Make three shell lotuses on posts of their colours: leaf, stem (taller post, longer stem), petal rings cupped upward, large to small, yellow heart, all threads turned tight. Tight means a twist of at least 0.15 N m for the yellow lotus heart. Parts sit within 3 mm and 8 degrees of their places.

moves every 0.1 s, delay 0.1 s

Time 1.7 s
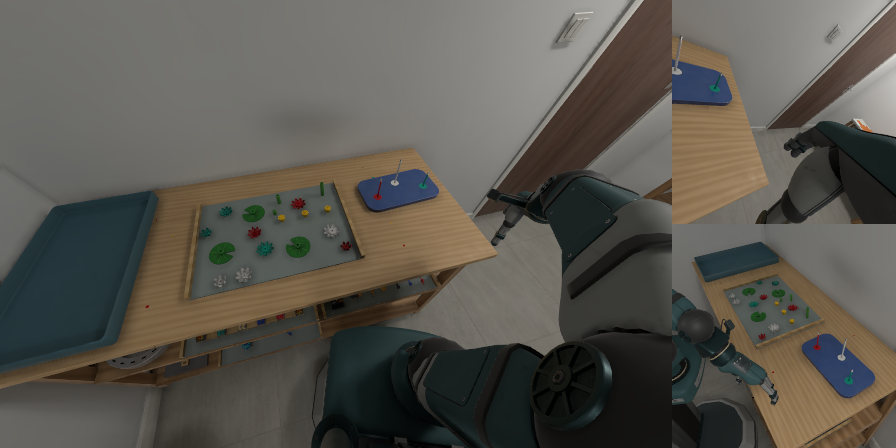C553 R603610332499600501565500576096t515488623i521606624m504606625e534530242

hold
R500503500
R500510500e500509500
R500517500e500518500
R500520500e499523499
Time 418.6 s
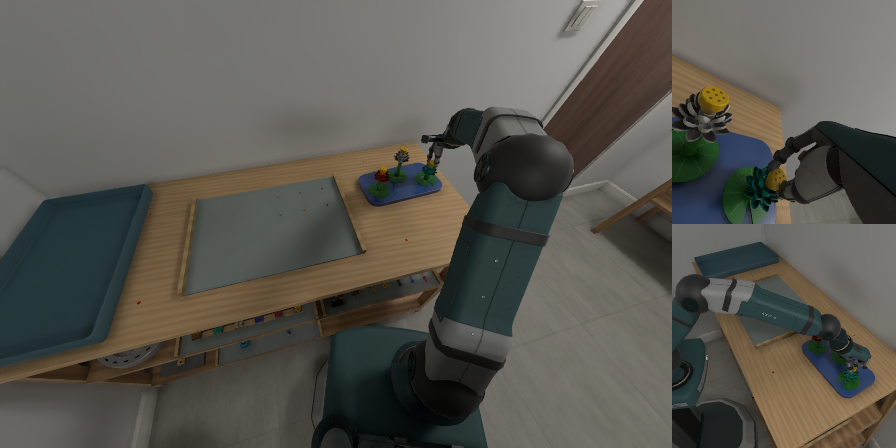C553 R588627416500600500528500596000t504540624i528558625m506545569e560548306

Rt511507498i494490496
Rt512508497i495489495
Rt512509496i494489495
Rt512511496
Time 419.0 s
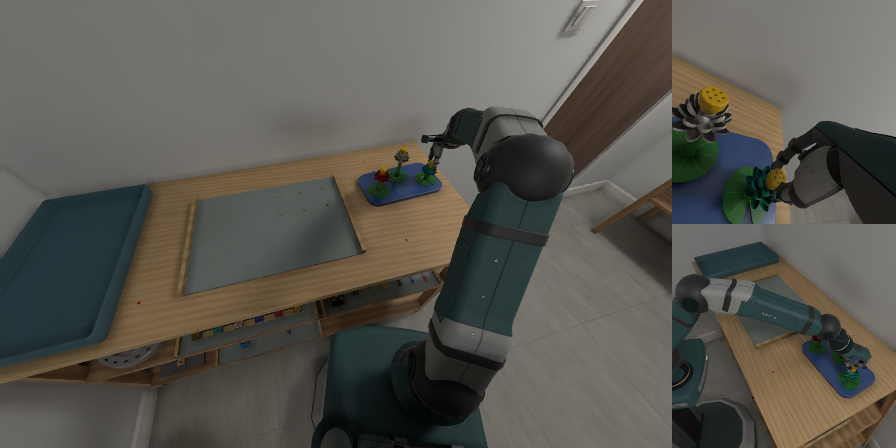C553 R588627416500600500528500596003t506535624i523561626m506545570e560548306

Rt512512496i496487496
hold
Rt505498500i498501500
Rt503496500i498503500
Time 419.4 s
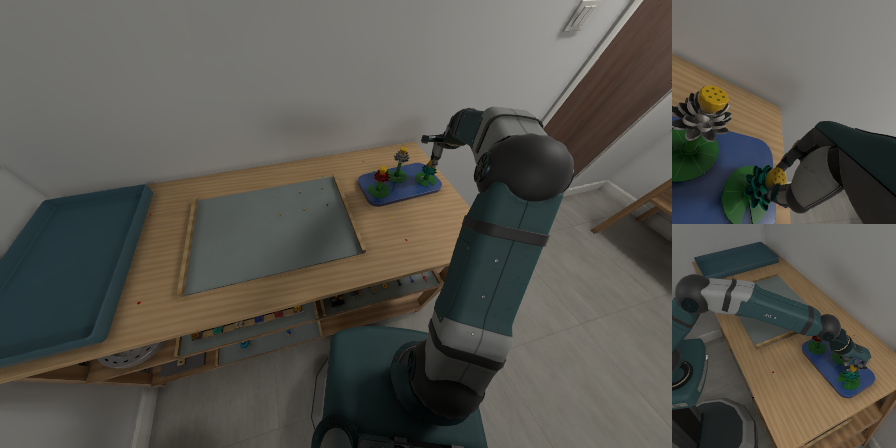C553 R588627416500600500528500596008t514531625i516564626m506545570e560548306

Rt502495500i498504500
Rt498497500i502503500
Rt491500500i509500500
Rt486505500i514496500
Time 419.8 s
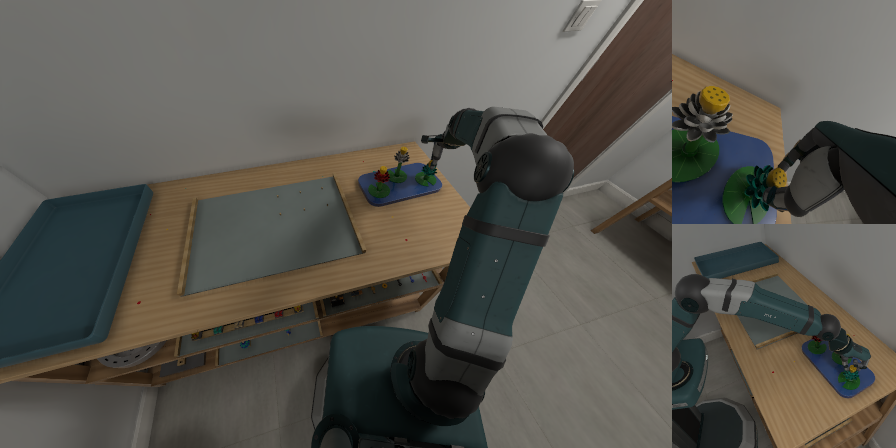C553 R588627416500600500527500596014t515527625i515568626m506545570e560548306

Rt486508499i513493499
Rt493509499i506492499
Rt502511499i498490498
Rt509513499i493487497
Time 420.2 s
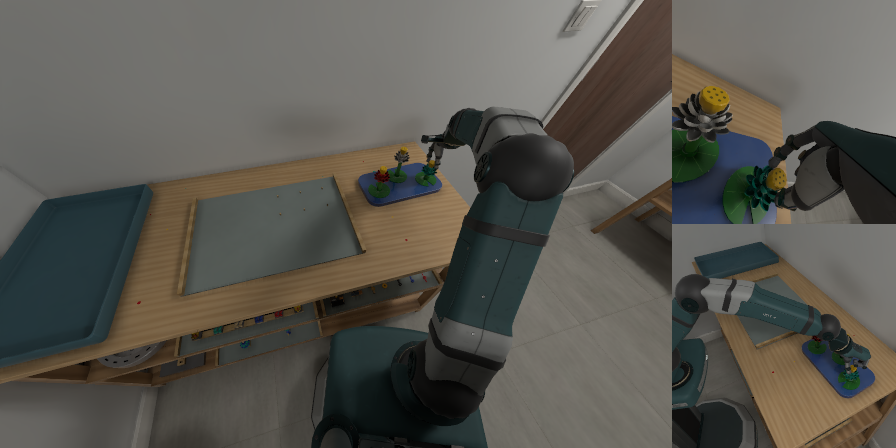C553 R588627416500600500528500596003t500535624i530560625m506545570e560548306

Rt511512498i493487496
Rt511506500i494490497
Rt511505499
Rt512506499i495490496
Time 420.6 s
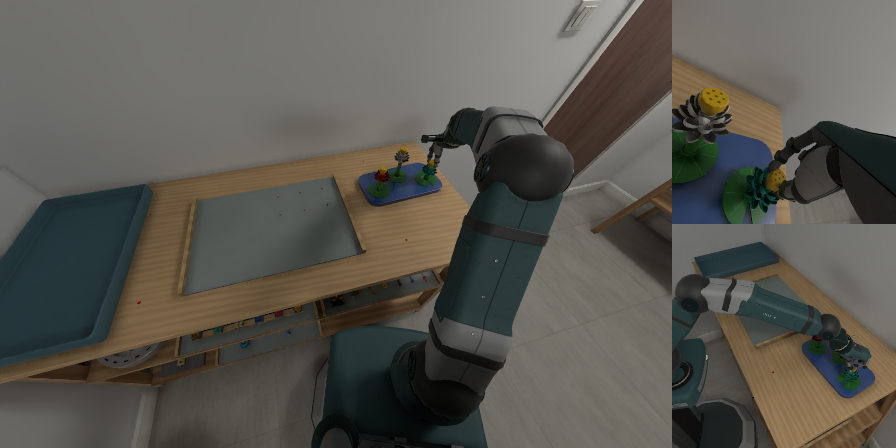C553 R587627416500600501528499596000t503539624i526559626m506545570e560548306

Rt512507497i494489495
Rt513509497i494489495
Rt513510496i494488495
Rt513512496i496487495
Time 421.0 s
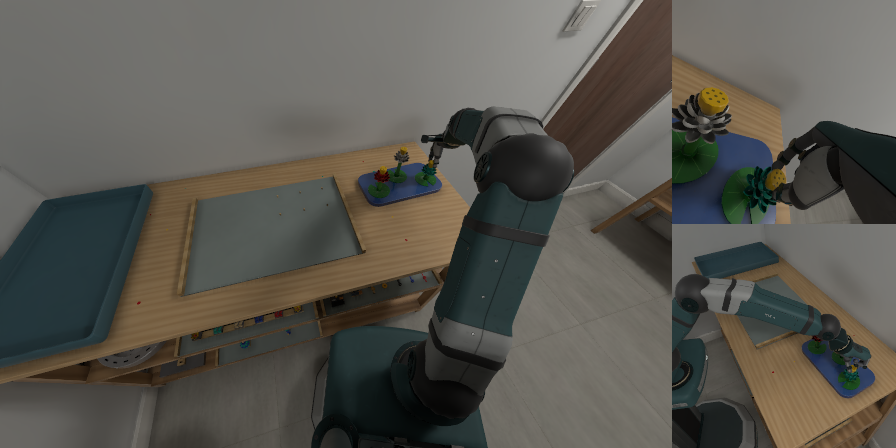C553 R587627416500600501528499596005t507534624i521562626m506545570e560548306

hold
hold
Rt505497500i498503500
Rt505495500i498505500
